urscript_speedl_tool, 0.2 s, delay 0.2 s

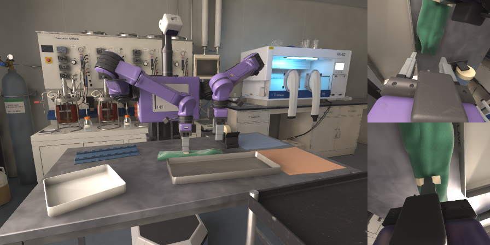R 8 299 859, 0 100 -5, 4 -5 -100, 0. L 144 218 830, -1 98 20, -4 -20 98, 60. Base. Camera 330, 0 20 98, 100 0 0

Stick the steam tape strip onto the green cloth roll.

speedl(in_tool([-0.005, 0.007, -0.021, 0.29, -0.03, 0.00]), a=5) # right
rq_move(255) # right
speedl(in_tool([0.000, 0.000, 0.000, 0.00, 0.00, 0.00]), a=5) # left
rq_move(92) # left
set_base([0.000, 0.000, 0.00])
